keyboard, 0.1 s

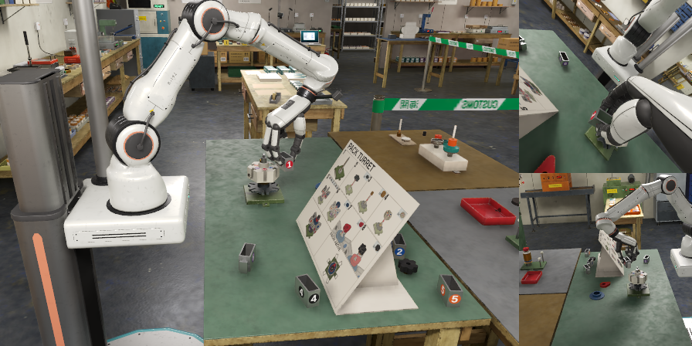R 89 459 1245, 2 100 0, -91 2 -41, 23, tips 22 45 176, 34 90 178, 8 90 177, -14 61 79, -31 59 72. Base. Camera 1489, 0 38 92, 100 -1 0

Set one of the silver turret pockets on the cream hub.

> a17 r1 s3 e5 x15
